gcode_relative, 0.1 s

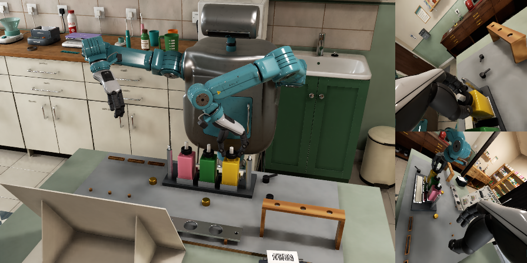R 462 -329 253, -1 1 -100, 72 70 0, 42, tips 15 18 124, 24 75 125, 6 75 126. L 485 75 157, 0 -2 -100, 35 -94 2, 32, tips 15 -24 124, 24 -71 125, 6 -70 125. Base. Camera 1622 247 834, -86 -21 -46, -24 97 0

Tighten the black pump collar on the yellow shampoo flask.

T1 G91 G1 X0.0 Y0.0 Z0.0 A0.0 B0.0 C0.0 S42.0
T2 G91 G1 X0.0 Y0.0 Z0.0 A0.0 B0.0 C-6.8 S21.6
T2 M100 (thumb) 0.9 -6.3 -1.2
T2 M100 (index) -0.5 3.4 -0.8
T2 M100 (middle) 0.0 2.8 -0.5
